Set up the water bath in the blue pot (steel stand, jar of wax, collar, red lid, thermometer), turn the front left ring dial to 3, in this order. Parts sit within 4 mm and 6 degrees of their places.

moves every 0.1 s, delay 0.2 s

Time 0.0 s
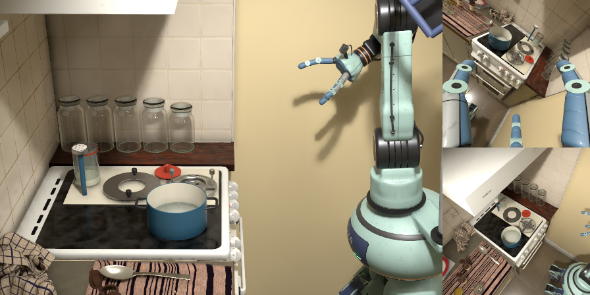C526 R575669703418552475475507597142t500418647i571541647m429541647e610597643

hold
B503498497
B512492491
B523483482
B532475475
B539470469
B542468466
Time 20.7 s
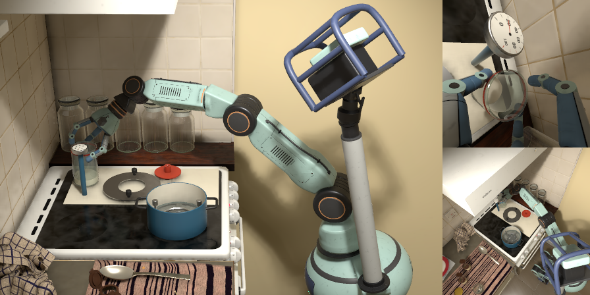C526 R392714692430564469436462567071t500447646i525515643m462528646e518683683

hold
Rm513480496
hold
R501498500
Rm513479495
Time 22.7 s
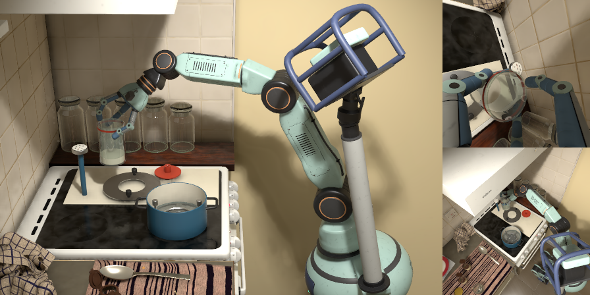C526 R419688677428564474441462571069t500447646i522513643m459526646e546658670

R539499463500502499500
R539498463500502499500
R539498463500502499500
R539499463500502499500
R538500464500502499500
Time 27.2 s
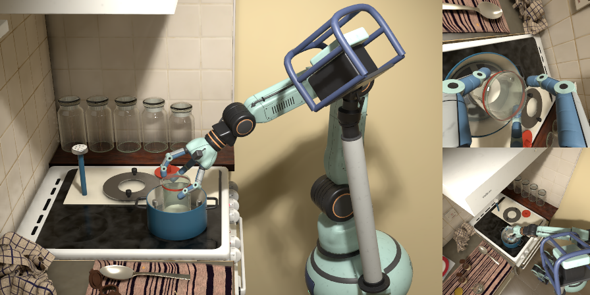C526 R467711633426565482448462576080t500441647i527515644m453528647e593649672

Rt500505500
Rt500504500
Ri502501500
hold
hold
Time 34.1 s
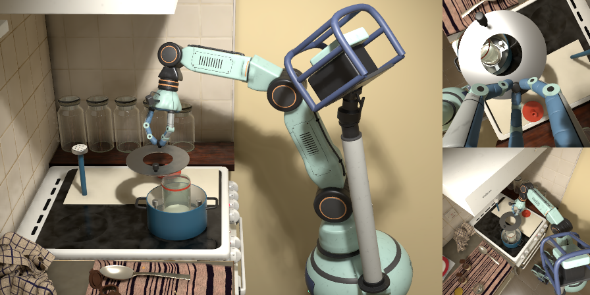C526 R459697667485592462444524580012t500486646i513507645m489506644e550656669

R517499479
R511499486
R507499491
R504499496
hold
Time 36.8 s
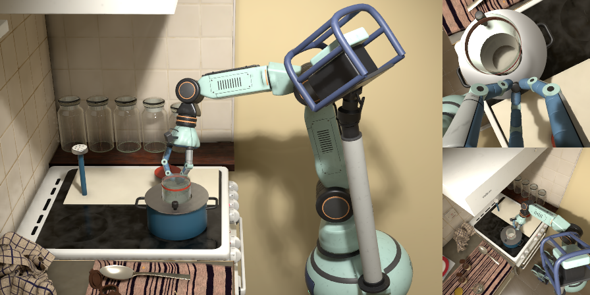C526 R471718652486591460444526579013t500484646i514506646m488506645e564651664

Ri503502499m497502500
hold
Rt500499500m498501500
Rt500498500i501501501m497502501
Ri501502501m497502501
Rt500498500i501502501m497502501
Rm497502501
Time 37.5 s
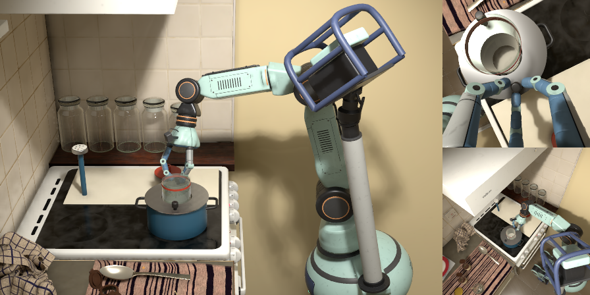C526 R471719652486591460445527579024t500479646i518510646m484509645e564651664

hold
Rm497502501
R500496501m497502502
R500487503
R498483513503502504500t500493500i507504500m492505501
R496485529507505509500m494503500
R494492543510508513500
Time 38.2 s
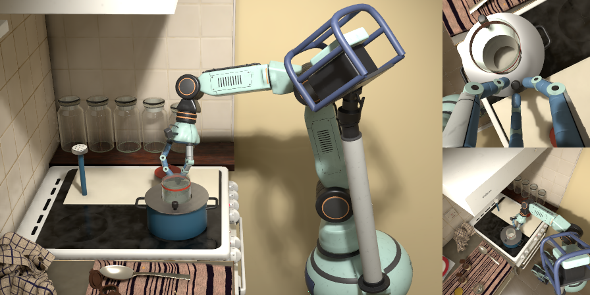C526 R471715653486591460445526579028t500478646i519511646m480511647e564651664

R493502549511509515500
R492511550512509516500
R492516549512509516500
R492520549512510516500
R492523548512510516500
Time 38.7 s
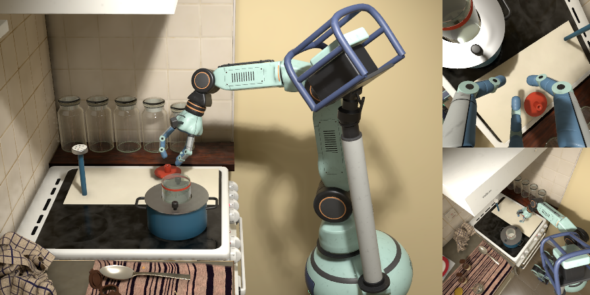C526 R466715677458589481454497589042t500471646i525515646m475514647e573650662

R493523544512509515500
R494521539510507513500
R495517530508506510500
R497513520506505506500
R499507511503503503500
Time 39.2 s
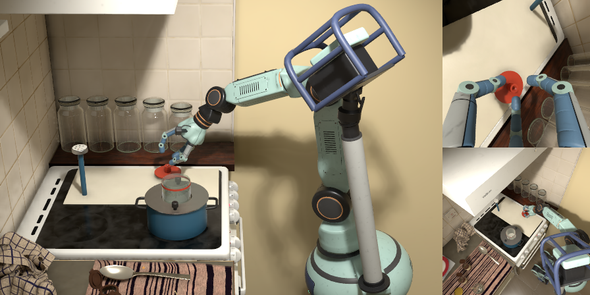C526 R461726701435576504472471591042t500471646i525515646m474514647e574649660

R500503505
hold
hold
hold
R499505500t500501500i498499500m504498499
R497510500t500505499i494496498m508496497
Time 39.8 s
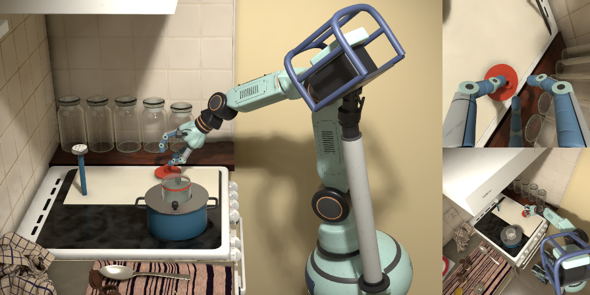C526 R461728705432573509476466591042t500471646i525515646m474514647e573650660

R495516500t500501500i499499500m503499499
R494518500501500501500t500504499i495497498m505497498
R495514500t500499501i502501502m497502502
R498509500i501501501
R499504500
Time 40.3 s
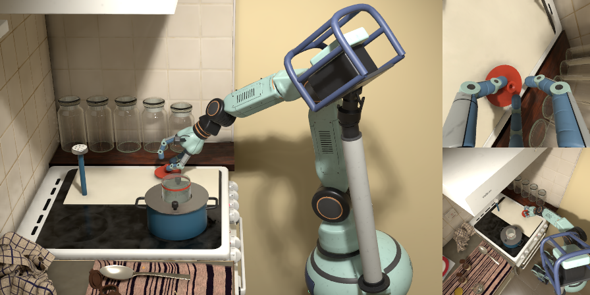C526 R459734705432572510476465591034t500474646i522513645m480512645e569650662

Rm498501500
hold
Rt500505500i495497500m505497500
Ri491495500m509495500
Rt500505500i496498500m504498500
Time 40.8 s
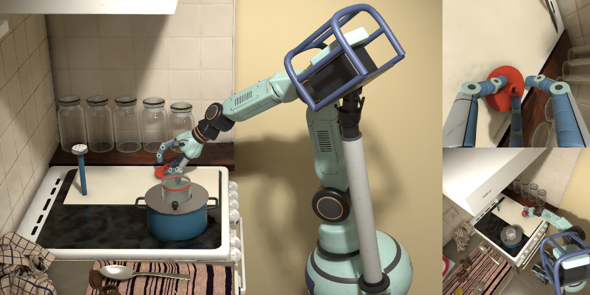C526 R458737705431572510477465591037t500473647i523513646m477513646e568650663

Rt500505500i496497500m505497500
Rt500505500i497498500
Rt500502499i496498499m504497499
Rt500504498i493496497m508495496
Ri495497497
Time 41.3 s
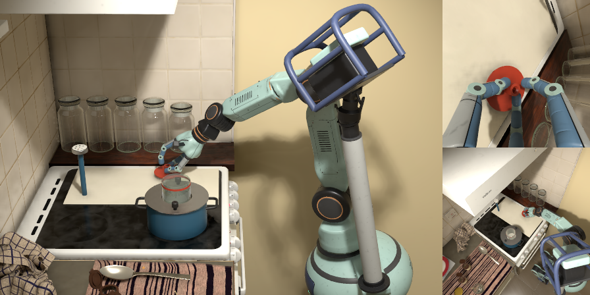C526 R458737705431572510476465591022t500480647i515509647m483510648e568650663

Rt500507497i495497497m508494496
Ri497498499m506494497
hold
Rt500506498i499499500m506493497
hold
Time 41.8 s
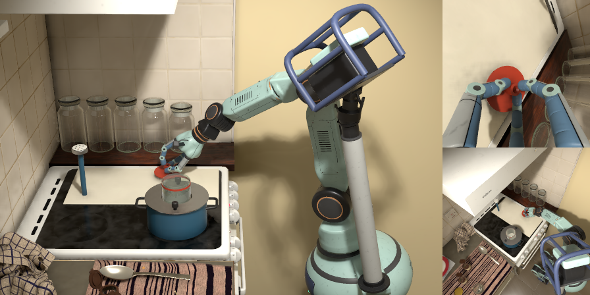C526 R458737705431572510476465591017t500481646i510506644m486510647e568650663

R500499500t500504499i501501501m504493498
R500493499
R500485497t500505498m503493497
R502472490499499500500i499499499
R503461483499497500500
R504456477500496500500
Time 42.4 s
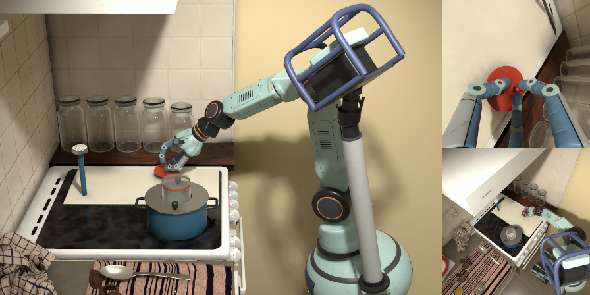C526 R458734705431572510476465591018t500480647i511506645m485509647e569650662

R504454472500496500500m505494497
R504455468500495500500
R505459466500494500500
R506464460499493500500t500506498i498499500m506493497
R507471455499493500500i498499499
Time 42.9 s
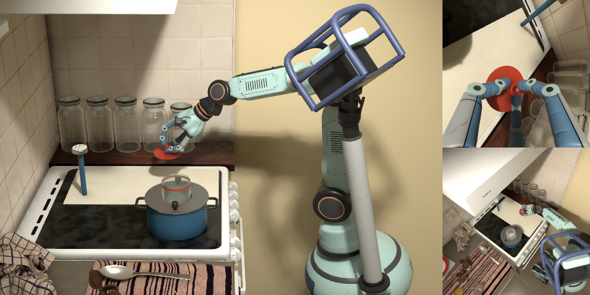C526 R460711692431572505470465589017t500480647i510506644m484509647e582649658

R508480450500492500500m506493496
R509488447500491500500
R509494445499491500500t500506497
R508499446499491500500
R508501447499491500500
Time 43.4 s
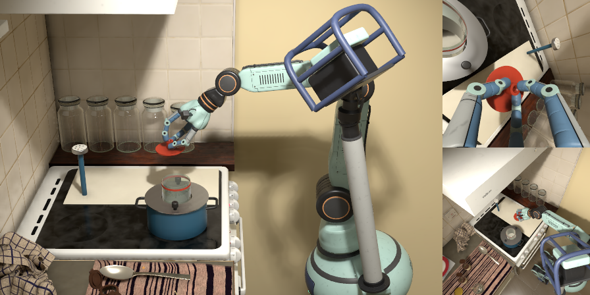C526 R464697667431572496459465584016t500480647i509505644m485509647e594648661

R508500450499492500500
R507500457499493500500
R505500466499494499500
R504501477500496499500i501500500
R502500486500497500500
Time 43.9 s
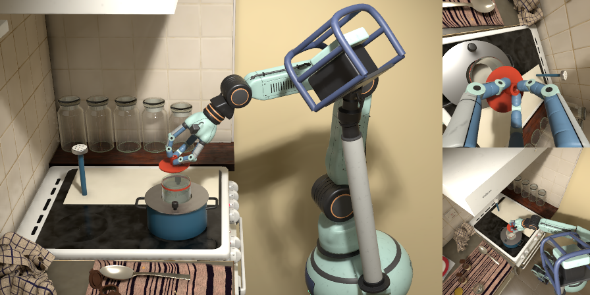C526 R469696640432572486448465578016t500480647i509505644m485509646e595649671

R501500494
hold
Ri498500500
hold
hold
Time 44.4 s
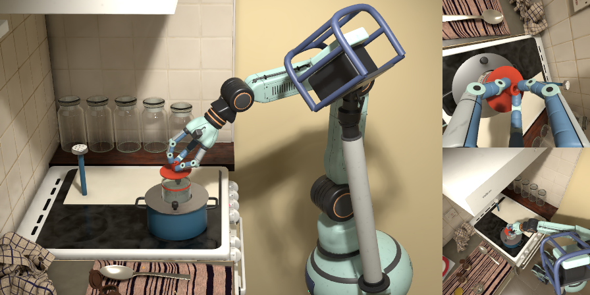C526 R470697633433572483444465575016t500480647i510505644m485509646e593649674

R501503501498500501500
R501507502497500503500
R500508502497500503500
R500507502498500503500i500499500m505492497
R500507501
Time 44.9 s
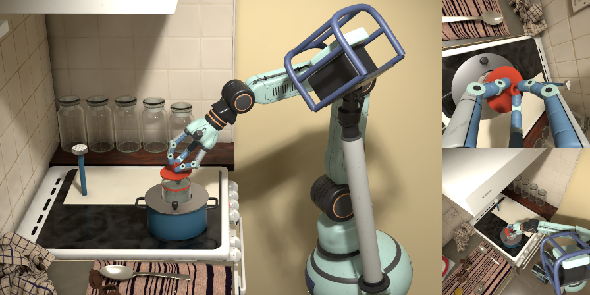C526 R470698634431570481445466576016t500480647i509505644m485509646e595649673

R501506500
R500507500
R500508501
R500507500
R501505500
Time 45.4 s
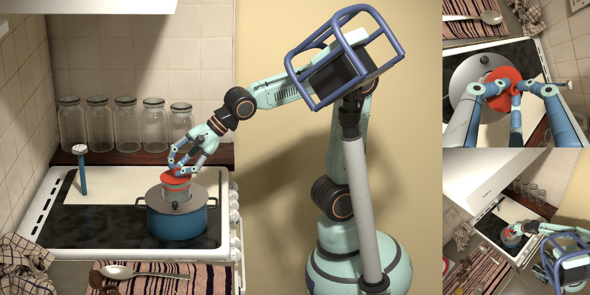C526 R470702634430568480445466577016t500480647i509505644m484509647e596649673

hold
R500501500
hold
hold
Rt500505499m504495498
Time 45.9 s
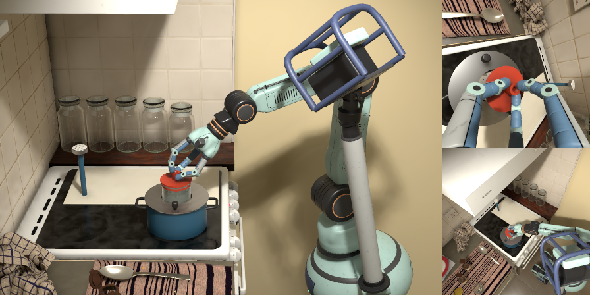C526 R470704634430568480445466577016t500480647i509505644m484509647e596649673

Rt500502500m501498500
Rt500499500i501501500m499501500
Rt500497499i503502500m497501500
Rt500495499i505503500m495502499
Rt500490499i513508501m490505499
Rt500494500i512507502m493504500
Rt500498500i510506502
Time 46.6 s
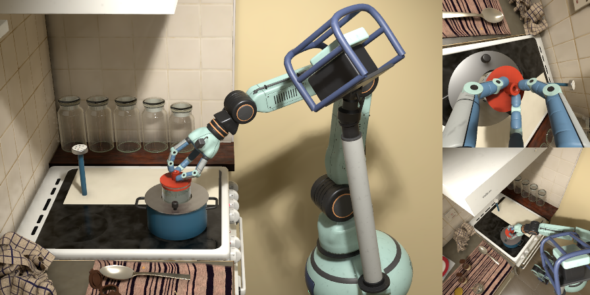C526 R470704634430568480445466577024t500476646i512507644m481511647e596649673

hold
hold
R502491501
R501483504499501501500t500494500i506504500m493504500
R488477512499503502500t500482500i516510500m484509500
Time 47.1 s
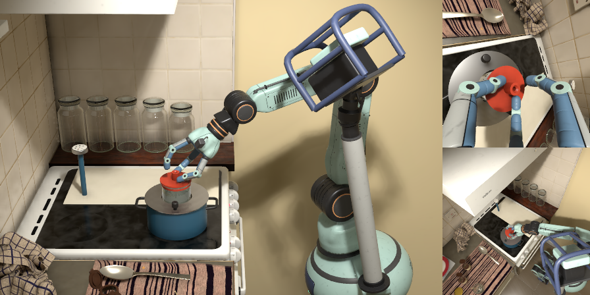C526 R470704634430568480445466577040t500472646i524513646m476514646e596649673

R472477519500504503500m486508500
R460484523501505504500t500489500
R455491526501506505500i504502500
R453495527500506506500
R453498526500506506500
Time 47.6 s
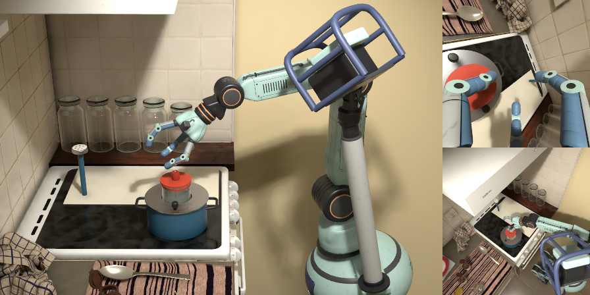C526 R458693643425565485452464580074t500455646i539523646m461522647e591648669

R453500526500506506500
R453502526500507506500
R454503526501507506500
R454503526501506506500
R453503526500506506500
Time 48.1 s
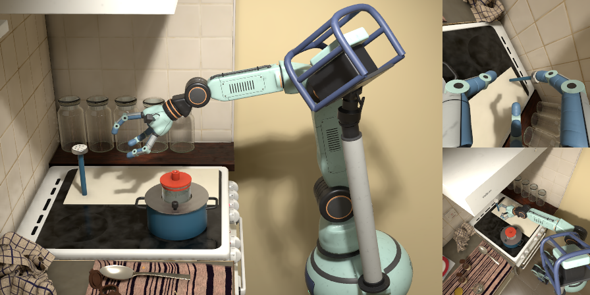C526 R432692657418557493465460585075t500454647i539523646m461522647e571650664

R454504525500506506500
R459504522501506506500
R465503519501505505500
R475502513500503504500
R485502508500502502500
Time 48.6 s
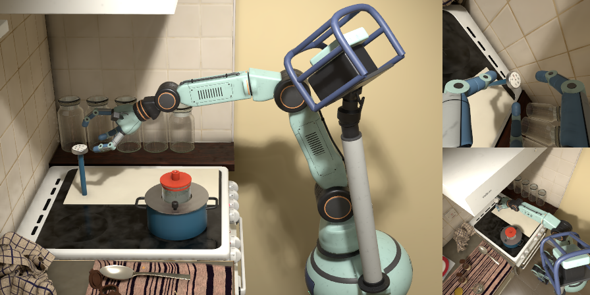C526 R408694670413550503478457587075t500454647i539523646m461522647e550656664

R494500504
R498500501
R500500500500500501500
hold
hold
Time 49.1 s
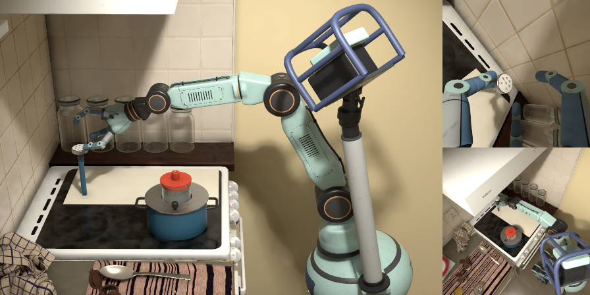C526 R402694673412548505481456588075t500454647i539523646m461522647e543660665

R498503500t500501500i499500500m501500500
R495506500t500504499i495497499m506497499
R491510500t500501500i500500501m501500500
R488513500t500504500i495497500m505497500
R488512500t500500501i501500501m499501501
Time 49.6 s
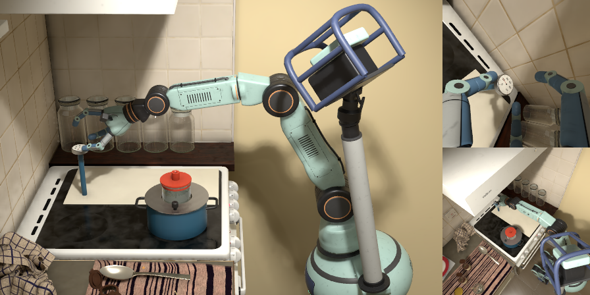C526 R401696673412547505481456588070t500456646i537522646m463521646e542660665

R490510501m499501500
R494508501i502501500
R496505500
R498502500
hold
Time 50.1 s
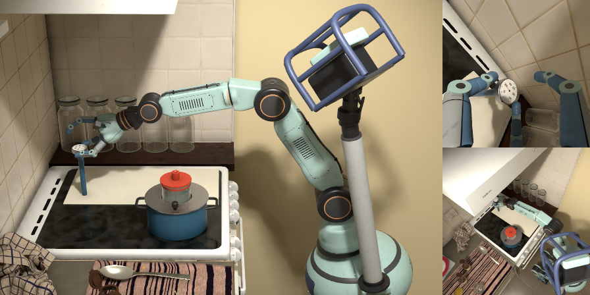C526 R396702674412547505481456588071t500457647i538521647m463522647e537663666

hold
Rt500507500i495497500m505497500
Rt500513500i489494500m510494500
Rt500513500m510494500
Rt500506500i491495500m509495500
Rt500501499m499500500
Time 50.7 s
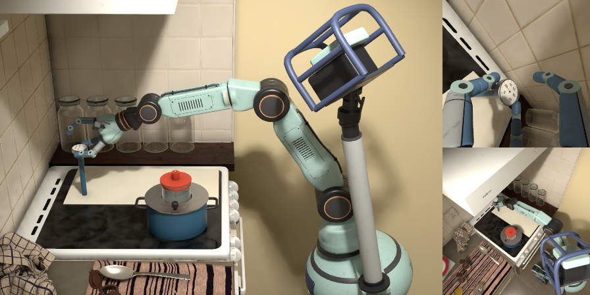C526 R395702674412547505481456588061t500463647i534519647m466520647e536664666

Rt500505498i498499499m503497498
Rt500509497i495497497m507494497
Rt500508498i496498498
Rm508494498
Rt500506499
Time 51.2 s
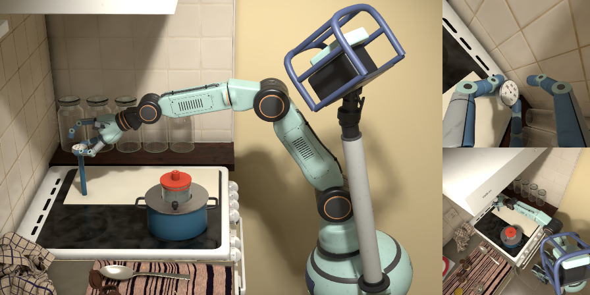C526 R395702674412547505481456588048t500468647i525514646m470519647e536664666

Rm507493498
hold
hold
R500493500
R500485500
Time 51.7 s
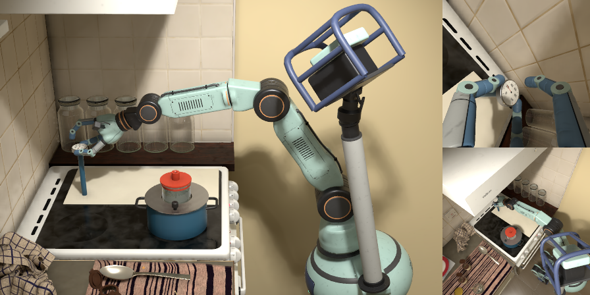C526 R395702673412547505481456588045t500469647i522513645m471519647e536664666

R500475500
R500466500
R501462500
R501462500
R500462500500500501500
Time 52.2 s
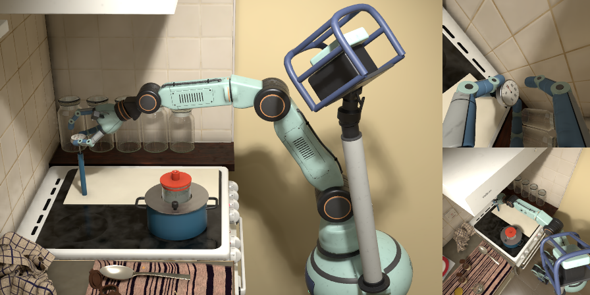C526 R395692673412547505481456588045t500469647i522513644m471519647e537663666

R499461500
R500462500
R502463499
R510466495500499500500
R521469489500497500500
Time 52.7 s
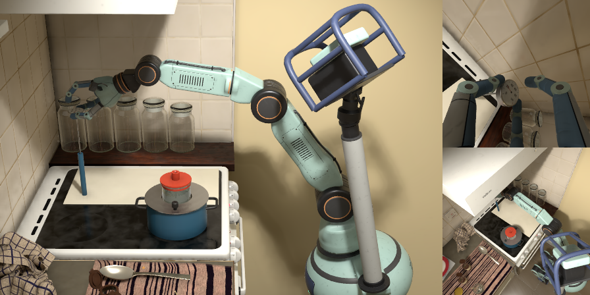C526 R396670674412547505482456588045t500469647i522513644m471519647e534665666

R534479482500496500500m506492498
R543490477500495500500
R548496474500494500500
R548499475500494500500
R547501475500495500500
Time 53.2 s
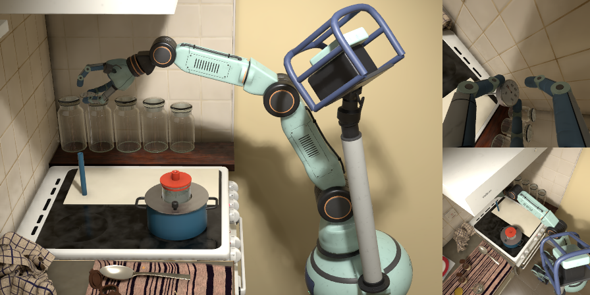C526 R409658666411546500477456587045t500469647i522513645m471519647e546658664

R548500474500495499500
R547500475500494499500
R546500475500494499500
R547500474500494499500
R547500474500494499500
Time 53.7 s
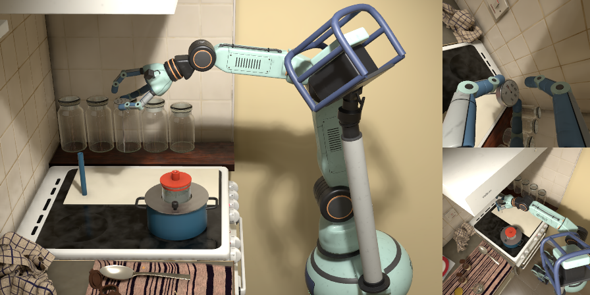C526 R435658652411546491469456584045t500469647i522513645m471519647e574649664

R546500475500494499500
R542499477500495499500
R535500481500496499500
R528500485500496499500
R519500489
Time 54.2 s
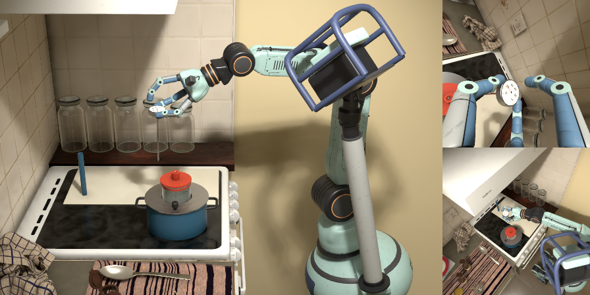C526 R460658639413546482460455580045t500469647i522513645m471519647e596649673

R511500493
R504500496
R501500499499499500500
hold
hold
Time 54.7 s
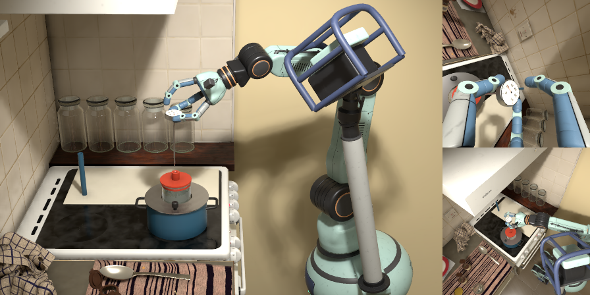C526 R470658634414546480457455579045t500469647i522513645m471519647e601650679

R500502499500500499500t500506498m506491498
R499504499500500498500
R499505498
R500505498499500499500
R500508499499500499500
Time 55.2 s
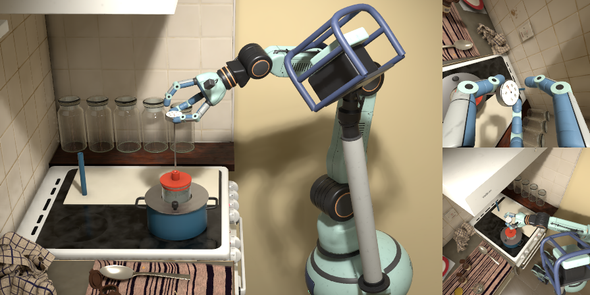C526 R470659634415547479456457579045t500469647i522513645m470519647e601650679

R500512500
R500520500
R500527501
R500531500
R501533500
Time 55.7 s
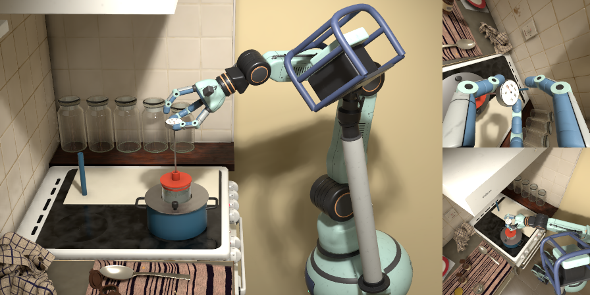C526 R469665633415548478456458579045t500469647i522513645m470519647e601650679

R501533500
R501533500
R500532500
R500528500
R500523500
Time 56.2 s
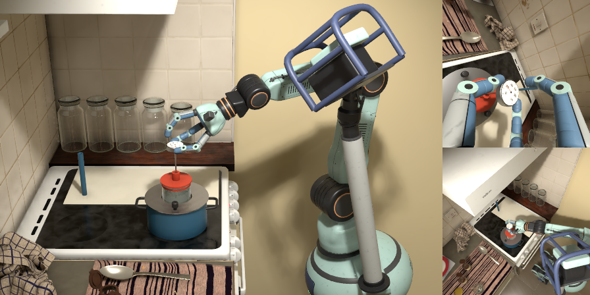C526 R470682633415548478456458579045t500469647i522513645m470519647e603651678

R500517500
R500513500
R501511500
R501508500
R500506500
